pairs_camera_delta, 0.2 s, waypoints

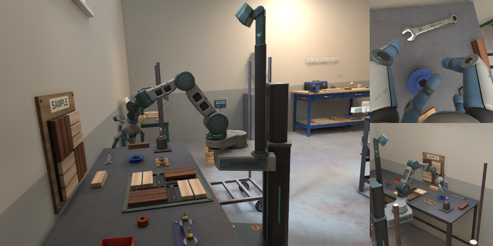R -322 113 1363, -26 78 56, 80 -16 59, 155, tips 0 -87 158, 41 0 158, 0 87 158, 13 0 136. Base. Camera 467, -6 -98 -19

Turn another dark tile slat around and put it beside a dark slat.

position x=-11 y=-10 z=+55 rotation rx=+0.9 ry=+6.5 rz=+1.8 grip=+1 thumb thumb_x=+0 thumb_y=+0 thumb_z=+0 index index_x=+0 index_y=+0 index_z=+0 middle middle_x=+0 middle_y=+0 middle_z=+0 ring ring_x=+0 ring_y=+0 ring_z=+0
